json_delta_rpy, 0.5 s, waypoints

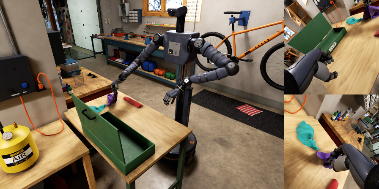R 551 -365 168, 2 -5 -100, 43 -90 5, 0, tips 16 46 121, 20 60 126, 4 57 125, -13 52 122, -27 54 109. L 422 213 225, 11 -10 -99, -88 46 -14, 36, tips 14 -21 125, 21 -72 125, 4 -72 125, -13 -73 121, -27 -75 109. Base. Camera 1371 953 926, -59 -66 -46, -74 68 -2

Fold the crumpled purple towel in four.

{"right": {"position": {"x": 0.1, "y": 0.0, "z": 11.9}, "thumb": {"thumb_x": 3.1, "thumb_y": 19.9, "thumb_z": -10.0}, "index": {"index_x": 0.0, "index_y": -19.2, "index_z": -7.9}, "middle": {"middle_x": 0.9, "middle_y": -7.9, "middle_z": -3.7}, "ring": {"ring_x": 0.0, "ring_y": 0.6, "ring_z": 0.0}, "little": {"little_x": 0.0, "little_y": -0.1, "little_z": 0.0}}, "left": {"position": {"x": 0.2, "y": 0.0, "z": 11.9}, "thumb": {"thumb_x": 0.2, "thumb_y": -0.6, "thumb_z": 0.0}, "index": {"index_x": 0.0, "index_y": -0.1, "index_z": 0.0}, "middle": {"middle_x": 0.0, "middle_y": -0.1, "middle_z": 0.0}, "ring": {"ring_x": 0.1, "ring_y": 0.8, "ring_z": -0.1}, "little": {"little_x": 0.1, "little_y": -0.2, "little_z": 0.0}}}
